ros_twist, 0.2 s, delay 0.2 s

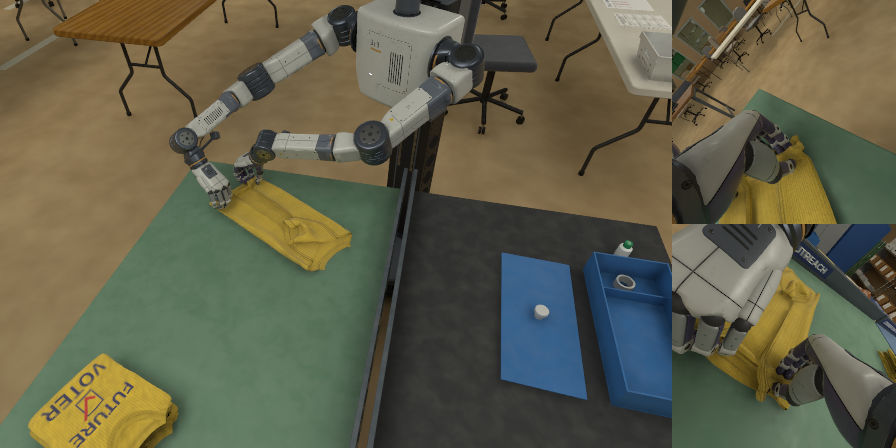R 648 -237 819, 0 1 -100, -5 100 1, 11, tips 14 31 125, 21 57 126, 4 57 125, -13 58 122, -28 59 109. L 510 -246 819, 0 -2 -100, -6 100 -2, 13, tips 15 -30 125, 21 -57 126, 4 -58 125, -13 -55 122, -28 -60 109. Camera 1187 727 1769, -52 -46 -71, -66 75 0

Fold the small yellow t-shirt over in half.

right_twist: {linear: {x: 0.000, y: 0.000, z: 0.000}, angular: {x: 0.00, y: 0.00, z: 0.00}}
right_gripper: {position: 0.000}
right_thumb: {thumb_x: 0.000, thumb_y: 0.000, thumb_z: 0.000}
right_index: {index_x: 0.001, index_y: -0.018, index_z: -0.006}
right_middle: {middle_x: 0.005, middle_y: -0.019, middle_z: -0.001}
right_ring: {ring_x: 0.000, ring_y: -0.020, ring_z: 0.000}
right_little: {little_x: -0.001, little_y: -0.018, little_z: 0.000}
left_twist: {linear: {x: 0.000, y: 0.000, z: 0.000}, angular: {x: 0.00, y: 0.00, z: 0.00}}
left_gripper: {position: 0.000}
left_thumb: {thumb_x: 0.005, thumb_y: 0.009, thumb_z: -0.003}
left_index: {index_x: 0.001, index_y: 0.008, index_z: -0.001}
left_middle: {middle_x: 0.000, middle_y: 0.013, middle_z: 0.001}
left_ring: {ring_x: -0.001, ring_y: 0.011, ring_z: -0.001}
left_little: {little_x: -0.001, little_y: 0.015, little_z: 0.000}
